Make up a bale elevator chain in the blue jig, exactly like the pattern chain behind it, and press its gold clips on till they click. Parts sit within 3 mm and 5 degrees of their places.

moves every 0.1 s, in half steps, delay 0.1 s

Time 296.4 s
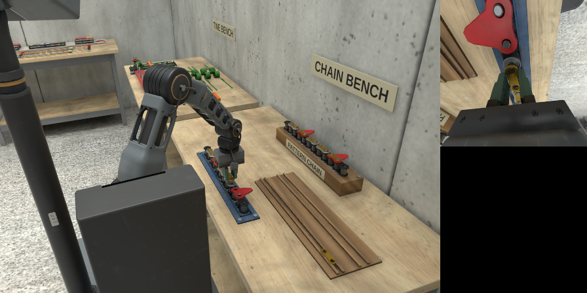C529 R501676514500600501406501467021e463570463

R500512500
R500516502
R500516502
R500518500
R500522500
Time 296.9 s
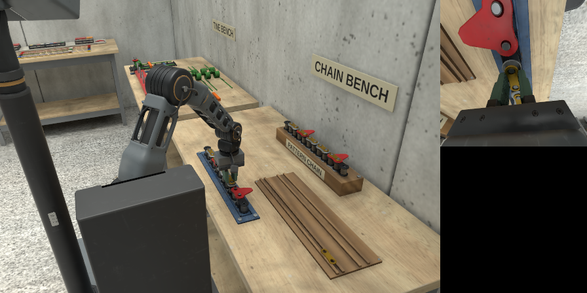C529 R501679514500600501406501467021e464571464

R500522500
R500528500
hold
hold
R500516500
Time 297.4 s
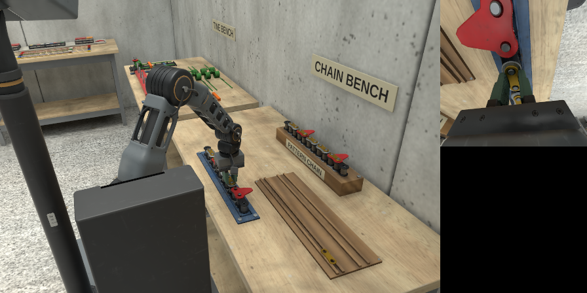C529 R501680514501600502406501467021e464572465

R500504500498500500510
R500502500498500500507
hold
hold
hold
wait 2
